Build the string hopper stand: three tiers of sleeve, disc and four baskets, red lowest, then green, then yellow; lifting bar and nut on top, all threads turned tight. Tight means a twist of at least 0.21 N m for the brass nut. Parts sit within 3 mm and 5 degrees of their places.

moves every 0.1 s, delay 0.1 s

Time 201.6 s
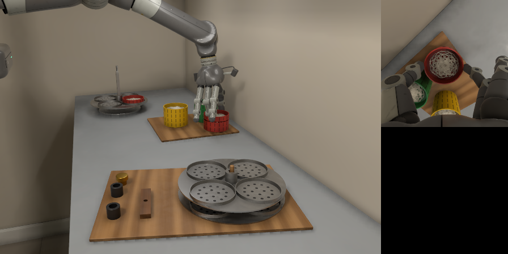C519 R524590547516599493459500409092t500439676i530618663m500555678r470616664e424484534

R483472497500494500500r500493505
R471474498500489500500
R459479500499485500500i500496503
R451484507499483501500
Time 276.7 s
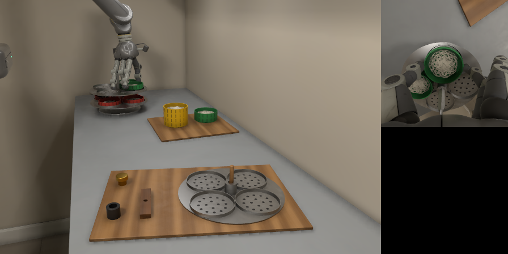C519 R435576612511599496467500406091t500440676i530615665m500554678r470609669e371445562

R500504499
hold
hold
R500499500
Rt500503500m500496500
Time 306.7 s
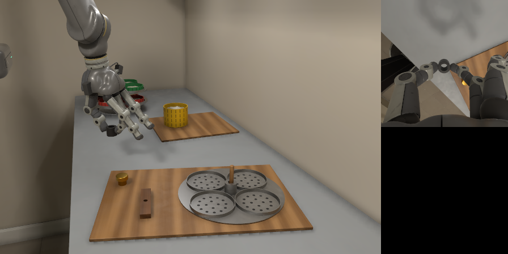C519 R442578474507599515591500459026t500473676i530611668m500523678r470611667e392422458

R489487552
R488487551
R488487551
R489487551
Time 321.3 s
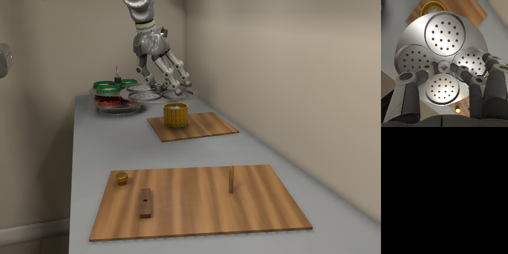C519 R472557522515596524585500448024t500474676i530595676m500522678r470596676e397421479

R474488545501497500500
R474488545501497501500
R474489545500497501500
R474489546500497500500
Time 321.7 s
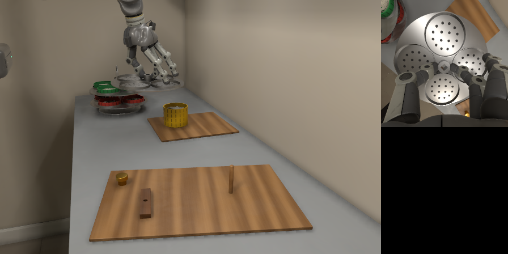C519 R461552543513596524588500452024t500474676i530595676m500522678r470596676e391416489

R473489546e489496518
R474489545500498500500
R474490545501497500500
R474490546501497500500
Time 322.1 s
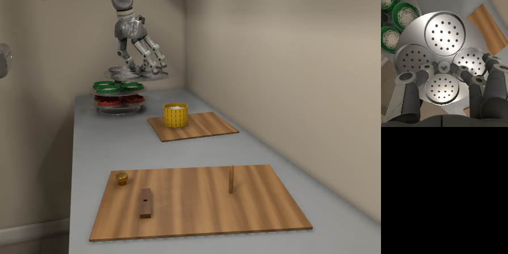C519 R449548563513596524589500455024t500474676i530595676m500522678r470596676e386414498

R474490546500497500500
R474491546500497500500
R474492545
R474493545501498500500
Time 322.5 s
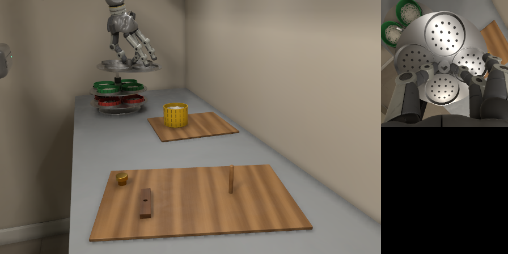C519 R438544584512596525591500459024t500474676i530595676m500522678r470596676e382414508

R473494546501497500500
R474496546
R476499545500498500500
R477501542500498500500
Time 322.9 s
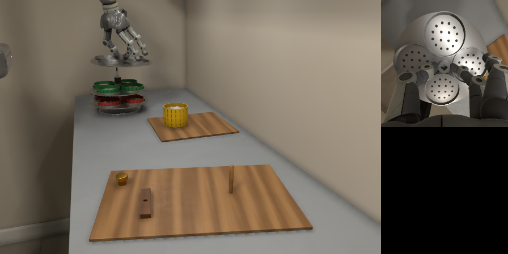C519 R426542605511596526592500461024t500474676i530595676m500522678r470596676e380416519

R483503531e502510518
R489503521501499500500e503508512
R496501509
R499499502
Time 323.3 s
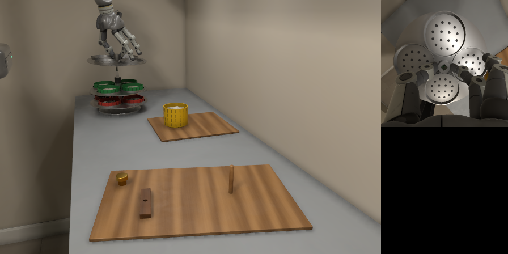C519 R419544619510596525593500463024t500474676i530595676m500522678r470596676e380421528

hold
hold
R500498499
hold
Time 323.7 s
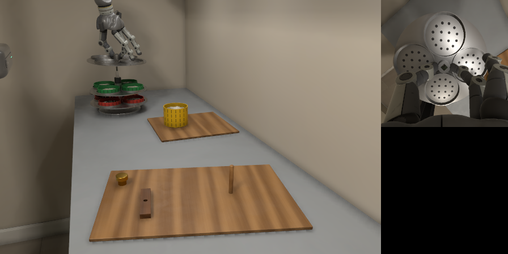C519 R419544620510596526593500464024t500474676i530595676m500522678r470596676e380421528

hold
hold
R499501497499499498500
R498503495498499496500
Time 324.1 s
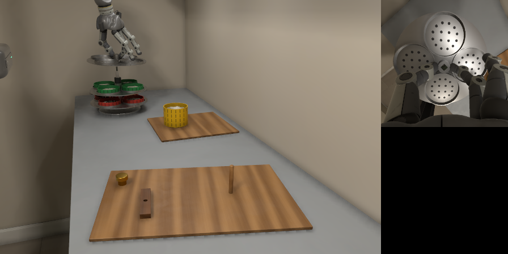C519 R419544620511596526593500464024t500474676i530595676m500522678r470596676e380421528

R496505495498499496500
R497507496498499497500
R499510497
R500513499
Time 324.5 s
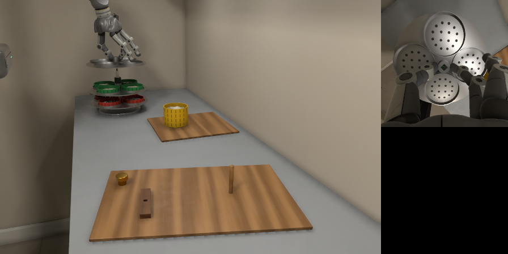C519 R417548618515596523594494465024t500474676i530595676m500522678r470596676e377420530

R500513499
R499512499
R499512499
R500512500
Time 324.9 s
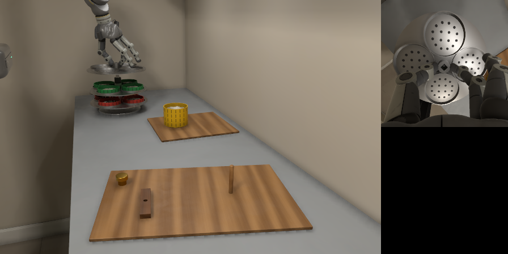C519 R417554618515596523594494465024t500474676i530595676m500522678r470596676e378423533

R500512500
R500512500
R500510499
R500508499
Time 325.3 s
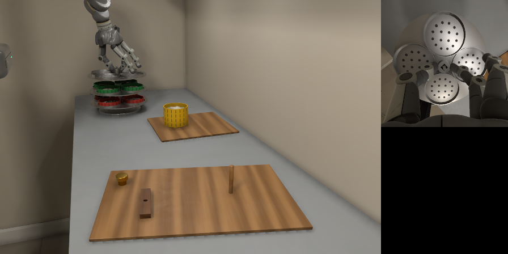C519 R418560618515596523594494465024t500474676i530595676m500522678r470596676e380425536

R499505500
hold
hold
hold
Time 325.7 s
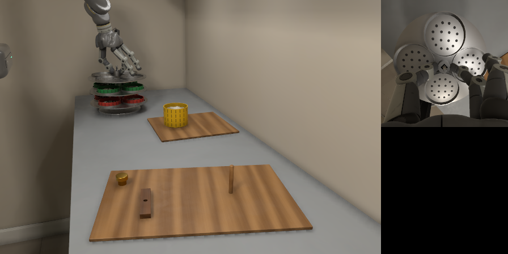C519 R418562618515596523594494465024t500474676i530595676m500522678r470596676e380426537

R500500500t500507498m500490497
Rt500500501m500499500
Rt500498500m500501500
R500501500t500497500m500502500
Rt500496499m500503499
R500499500t500492500i500508496m500509500r500508496
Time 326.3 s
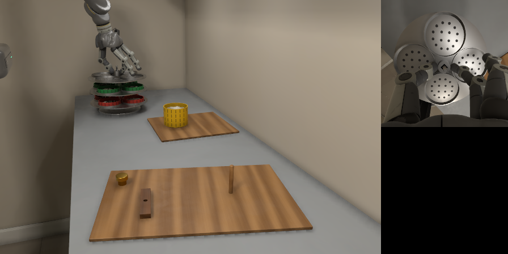C519 R418562618515596523594494465029t500472676i530595676m500524678r470596676e380426537

R500493499t500494500i500516491m500509500r500518490
R500487499i500517491r500520488
R500486499i500519488m500503500r500518488
R500489500i500515489r500512491
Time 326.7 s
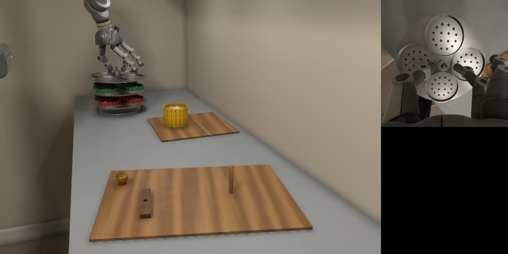C519 R417559618515596523594494465044t500466676i530611667m500533678r470613666e379425536

R500494500i500510492r500508493
R500498500i500506495
Rr500503498
hold
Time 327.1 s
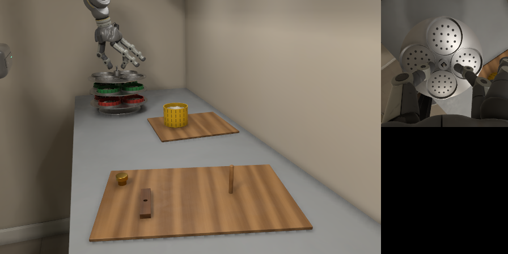C519 R417556618515596523594494465045t500465676i530624658m500533678r470623658e379424534

Rt500499500
Rt500491503m500508503
Rt500472506m500527505
Rt500454503m500543503
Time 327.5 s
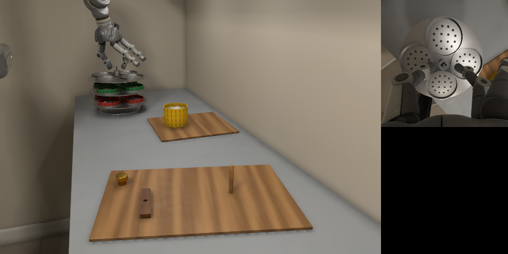C519 R417557618515596523594494465053t500461678i530625657m500537680r470625657e379424534

Rt500452497m500543498
Rt500466495m500533495
hold
Rt500490496
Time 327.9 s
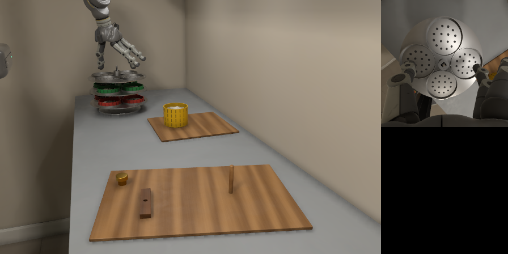C519 R417557618515596523594494465150t500413678i530625657m500586680r470624657e379424534

Rt500495498
R501499498t500502499m500497499
R507496491499500500500t500511499m500489499
R514494482498500501500t500511500
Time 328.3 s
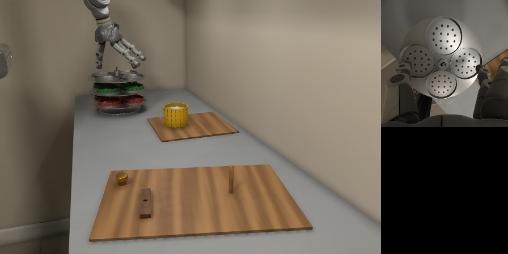C519 R418556617515596523594494465152t500410676i530625657m500587679r470624657e379424534

R524497471497501502500t500510499m500490499
R533501464496502503500t500508500m500489500
R537505463496501503500t500507500m500488500e523503482
R539507463496501503500t500506500m500488500e525506483
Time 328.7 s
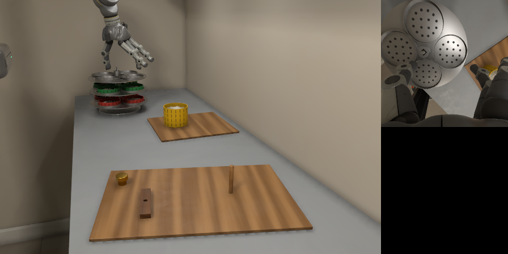C519 R430556604512598518593495464127t500423676i530625657m500573678r470624657e383423528

R540508464496501503500t500507499m500495500e524508486
R541510465496501503500t500507499m500496500e524511488
R542511467496501502500t500507499e524513490
R543512468496501502500t500499501i500499501m500492501r500499501
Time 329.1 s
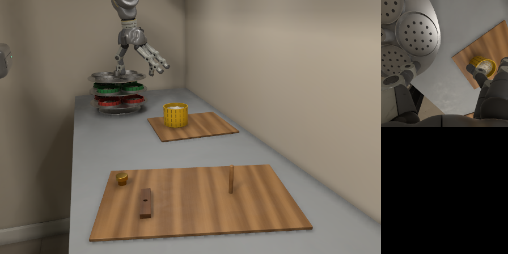C519 R447560588508599512593497463111t500431676i530625657m500564678r470624657e394426521

R543513469496501502500t500499500i500500499m500499500r500500499
R543516470496501503500t500499500i500500499m500499500
R542518471496501503500t500508500i500498502m500493500r500498502
R542520472496502502500t500504500i500501499m500502500r500501499
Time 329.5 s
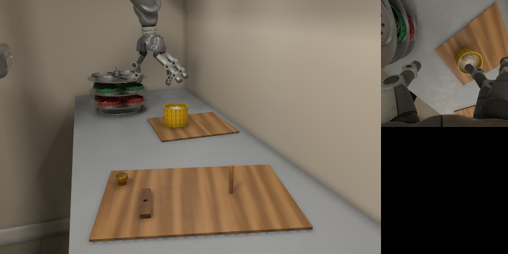C519 R466566574504600506593499462107t500431676i530624657m500561678r470624657e406434517

R539523474496502502500t500503500
R535524477497502501500
R527520483498501500500i500504496r500505496
R517514489499501500500i500505496r500505496
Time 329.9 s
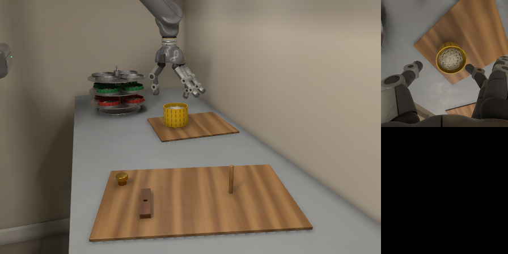C519 R483576563500600501592500460105t500435676i530620661m500563678r470620661e417447516

R507507495
Ri500504496
R500500500i500501499
hold
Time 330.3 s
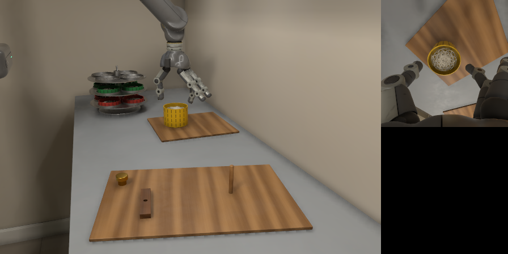C519 R486579561500600500591500459105t500435676i530624657m500563678r470625657e420451516

hold
R500508500
R500516500
R500518500
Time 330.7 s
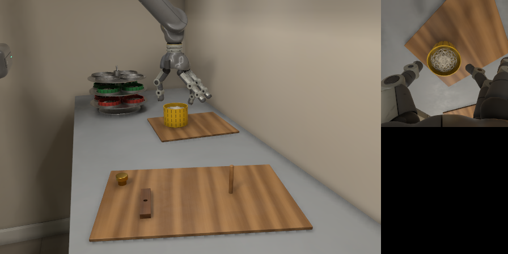C519 R485582560500600500591500459105t500435676i530625657m500563678r470625657e420452516

R501514500
R500508499
hold
hold
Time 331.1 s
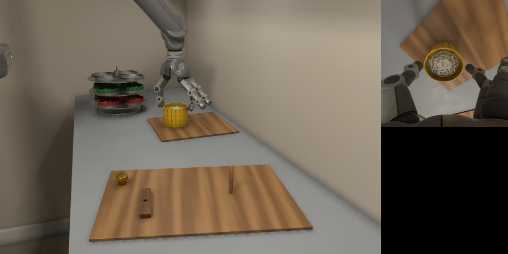C519 R486587560500600500591500459105t500435676i530625657m500563678r470625657e422456517

R500500500
Rt500504500m500496500e501501498
R500501500499500500500t500505500
Rm500496500
Rm500496500
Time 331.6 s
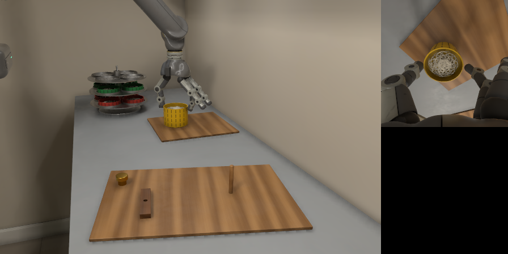C519 R486587560500600500591500459099t500438676i530625657m500560678r470625657e422456517

Rt500502500m500495500
Rt500502500
Rt500503500m500495500
Rt500501500m500497500r500499501
Rt500502500i500496504m500495500r500496503
Ri500493506r500494505
R500499500t500504500i500493506m500494500r500493506
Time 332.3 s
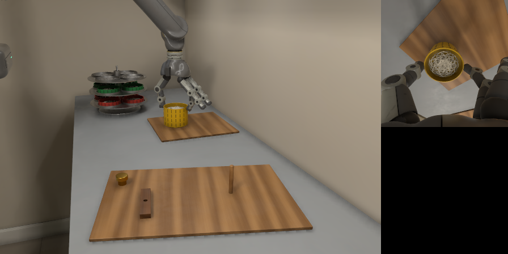C519 R486587560500600499591500459093t500439676i530624658m500556678r470624658e422456517

R500494500i500494505r500492506
R498487501i500495504r500493506
R490481504r500495503
R480477508r500496502
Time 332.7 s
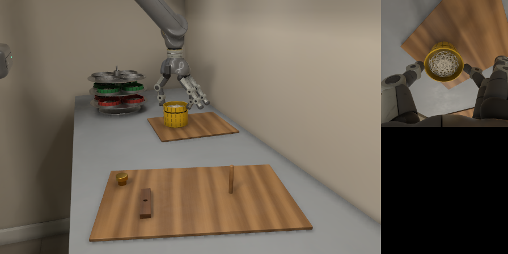C519 R485584560500600499591500459092t500440676i530616664m500555678r470615665e421454517

R470474513r500499501
R462473516r500496502
R458474518
R458475520r500499500e476474503
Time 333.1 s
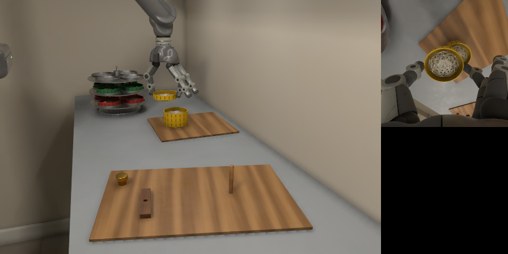C519 R473573566501600500591499459092t500440676i530614666m500555678r470612667e412442518

R458476521r500499500
R458478521
R457480522
R456481524
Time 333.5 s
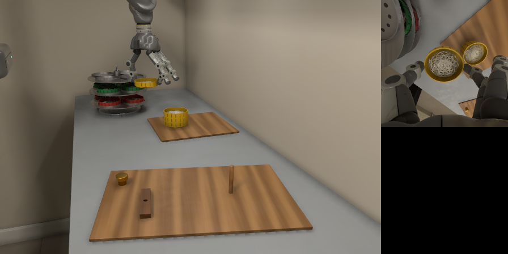C519 R454563575501600500591499459092t500440676i530614666m500555678r470608669e401431520

R456483524
R456485525
R456488526
R456492526
